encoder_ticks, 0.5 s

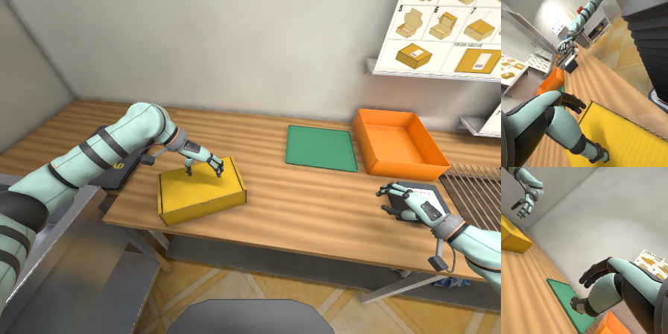R joints -22 51 11 115 -69 29 109, 391 -357 968, 56 38 -74, 67 32 67, 27, tips 13 23 103, 17 61 105, 4 63 105. L joints 53 48 -42 93 120 -88 -21, 478 134 982, 0 -1 -100, 0 100 -1, 74, tips 12 4 104, 18 -82 105, 3 -83 106. Torso joints 306. Base. Head 0 45. Camera 107 -1 1433, 66 0 -75, 0 -100 0
1800,2629,2174,3360,1258,2382,3284,27,13,23,103,17,61,105,4,63,105,2652,2594,1574,3101,3410,1052,1806,74,12,4,104,18,-82,105,3,-83,106,306,0,0,2048,2048,2560

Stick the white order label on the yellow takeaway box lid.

1708,2423,2391,3225,1405,2550,3029,25,13,19,105,17,59,106,4,60,106,2653,2593,1573,3098,3410,1051,1805,73,13,4,105,18,-82,105,3,-83,105,306,0,0,2048,2048,2560
